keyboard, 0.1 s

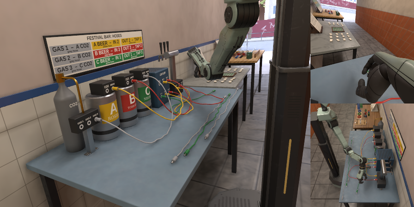R 332 376 1735, -21 92 35, 95 11 28, 8, tips 22 37 129, 24 76 131, 8 53 89, -14 49 80. Base. Camera 1309, -3 31 95, 100 9 0

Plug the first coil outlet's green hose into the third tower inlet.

> d17 r5 s4 i1 e5 l1
